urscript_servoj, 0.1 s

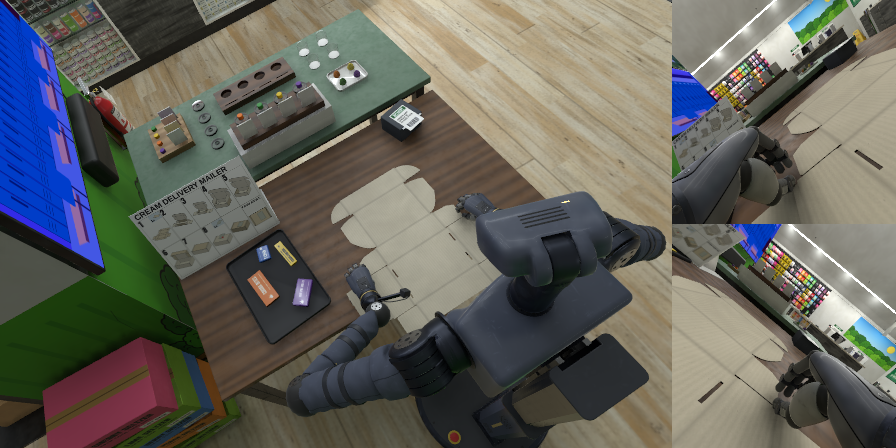R joints -9 45 -32 116 -24 -35 66, 463 -221 820, 44 7 -89, 88 13 45, 8, tips 16 37 124, 21 59 125, 4 60 125, -12 60 122, -28 62 109. L joints 31 56 -85 116 -34 -56 100, 461 187 820, 44 -6 -89, -89 12 -45, 9, tips 14 -35 124, 21 -60 125, 4 -59 125, -12 -60 122, -28 -62 109. Torso joints 749. Base. Camera -58 300 2111, 50 -9 -86, -49 -85 -19
servoj([-0.1587, 0.7860, -0.5524, 2.0231, -0.4251, -0.6194, 1.1448]) # right
rq_move(235) # right
set_thumb([0.016, 0.037, 0.124]) # right
set_index([0.021, 0.059, 0.125]) # right
set_middle([0.004, 0.060, 0.125]) # right
set_ring([-0.012, 0.060, 0.122]) # right
set_little([-0.028, 0.062, 0.109]) # right
servoj([0.5438, 0.9716, -1.4816, 2.0323, -0.5850, -0.9834, 1.7446]) # left
rq_move(230) # left
set_thumb([0.014, -0.035, 0.124]) # left
set_index([0.021, -0.060, 0.125]) # left
set_middle([0.004, -0.059, 0.125]) # left
set_ring([-0.012, -0.060, 0.122]) # left
set_little([-0.028, -0.062, 0.109]) # left
set_torso([0.749])
set_base([0.000, 0.000, 0.0000])

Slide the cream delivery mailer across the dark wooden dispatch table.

servoj([-0.1903, 0.7872, -0.5392, 2.0572, -0.4338, -0.6527, 1.1452]) # right
rq_move(187) # right
set_thumb([0.016, 0.018, 0.127]) # right
set_index([0.021, 0.060, 0.126]) # right
servoj([0.5536, 0.9971, -1.4813, 2.0514, -0.5645, -0.9614, 1.7270]) # left
rq_move(193) # left
set_thumb([0.013, -0.022, 0.126]) # left
set_middle([0.004, -0.060, 0.125]) # left
set_base([0.000, 0.000, 0.0001])
